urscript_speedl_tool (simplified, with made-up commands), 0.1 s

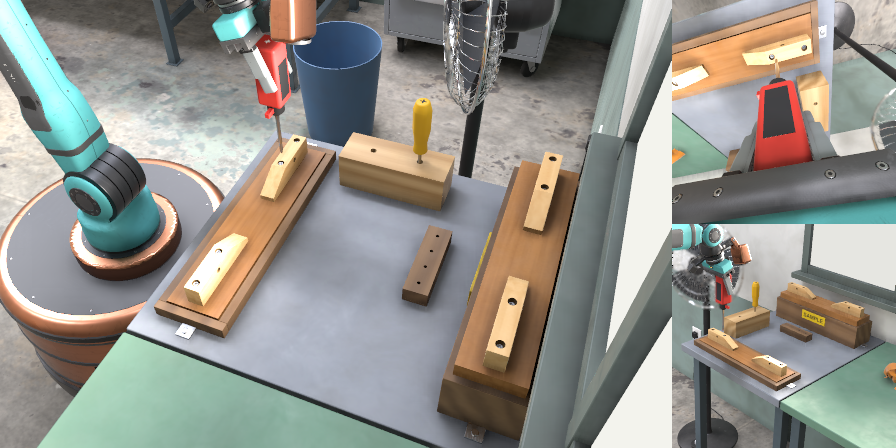R -113 563 842, 33 93 -14, 40 0 92, 42. Camera 800, -3 73 68, 100 3 0

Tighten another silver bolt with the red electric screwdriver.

speedl(in_tool([0.000, 0.000, 0.000, 0.00, 0.00, 0.00]), a=5)
rq_move(182)
